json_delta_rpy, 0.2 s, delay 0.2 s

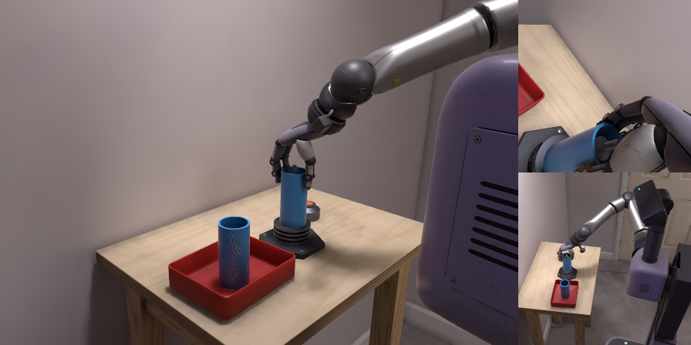R 486 -138 129, 0 0 -100, 97 23 0, 44, tips 12 9 105, 18 65 106, 3 67 106, -11 60 102. Base. Camera -56 356 380, 75 -58 -31, -61 -79 1

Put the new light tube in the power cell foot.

{"arm": {"position": {"x": 0.3, "y": -0.7, "z": 21.6}, "grip": 0.82, "thumb": {"thumb_x": 0.1, "thumb_y": -7.3, "thumb_z": -0.1}, "index": {"index_x": 0.0, "index_y": 10.0, "index_z": 0.0}, "middle": {"middle_x": 0.0, "middle_y": 9.0, "middle_z": 0.0}, "ring": {"ring_x": 0.0, "ring_y": 14.0, "ring_z": 0.0}}}
